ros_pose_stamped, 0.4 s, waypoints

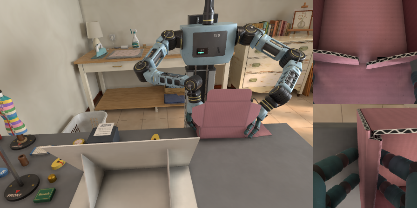R 483 -129 794, 14 9 -99, -3 100 9, 13, tips 19 -14 131, 19 15 129, -19 15 130, -19 -14 131. L 480 89 782, 1 -70 -72, -100 -2 0, 112, tips 17 74 127, 19 -80 124, -19 -73 126, -19 69 128. Base. Camera 1236 -294 1332, -88 -3 -47, 0 100 -6
right_pose: {position: {x: 0.4833, y: -0.1287, z: 0.7936}, orientation: {x: -0.012, y: 0.996, z: 0.045, w: 0.071}}
right_gripper: {position: 0.0126}
right_thumb: {thumb_x: 0.0187, thumb_y: -0.0140, thumb_z: 0.1310}
right_index: {index_x: 0.0186, index_y: 0.0147, index_z: 0.1291}
right_middle: {middle_x: -0.0186, middle_y: 0.0145, middle_z: 0.1304}
right_ring: {ring_x: -0.0186, ring_y: -0.0139, ring_z: 0.1306}
left_pose: {position: {x: 0.4803, y: 0.0890, z: 0.7816}, orientation: {x: 0.660, y: -0.651, z: 0.269, w: 0.262}}
left_gripper: {position: 0.1117}
left_thumb: {thumb_x: 0.0174, thumb_y: 0.0739, thumb_z: 0.1271}
left_index: {index_x: 0.0186, index_y: -0.0795, index_z: 0.1240}
left_middle: {middle_x: -0.0186, middle_y: -0.0731, middle_z: 0.1258}
left_ring: {ring_x: -0.0186, ring_y: 0.0692, ring_z: 0.1276}
base: {forward: 0.0000, left: 0.0000, turn_left: 0.000}

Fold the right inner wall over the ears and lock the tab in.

right_pose: {position: {x: 0.4828, y: -0.1296, z: 0.7852}, orientation: {x: -0.014, y: 0.995, z: 0.066, w: 0.070}}
right_gripper: {position: 0.0000}
right_thumb: {thumb_x: 0.0187, thumb_y: -0.0049, thumb_z: 0.1274}
right_index: {index_x: 0.0186, index_y: 0.0053, index_z: 0.1264}
right_middle: {middle_x: -0.0186, middle_y: 0.0026, middle_z: 0.1260}
right_ring: {ring_x: -0.0186, ring_y: -0.0008, ring_z: 0.1256}
left_pose: {position: {x: 0.4802, y: 0.0882, z: 0.7786}, orientation: {x: 0.660, y: -0.652, z: 0.265, w: 0.262}}
left_gripper: {position: 0.1116}
left_thumb: {thumb_x: 0.0185, thumb_y: 0.0708, thumb_z: 0.1293}
left_index: {index_x: 0.0196, index_y: -0.0698, index_z: 0.1290}
left_middle: {middle_x: -0.0196, middle_y: -0.0683, middle_z: 0.1279}
left_ring: {ring_x: -0.0186, ring_y: 0.0619, ring_z: 0.1304}
base: {forward: -0.0001, left: -0.0001, turn_left: 0.000}
